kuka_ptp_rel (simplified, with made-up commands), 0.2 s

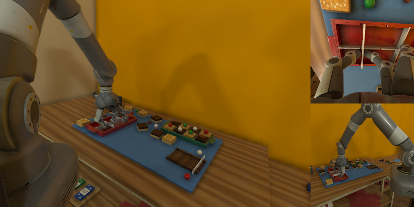R joints -13 39 -27 106 14 44 0, 602 -82 42, 5 -3 -100, 77 -63 6, 9, tips 0 -17 175, 30 111 168, 0 15 178, -30 100 173. Torso joints 709. Base. Camera -200 -232 437, 94 -10 -32, -8 -99 9

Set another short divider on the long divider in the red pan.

PTP_REL {A1 0.00, A2 -0.07, A3 -0.05, A4 -0.06, A5 -0.10, A6 0.15, A7 -0.01}
GRIP(13.3)
SET_index({index_x 0.0, index_y 13.7, index_z -11.2})
SET_middle({middle_x 0.0, middle_y -1.2, middle_z 0.0})
SET_ring({ring_x 0.0, ring_y 23.9, ring_z -15.9})
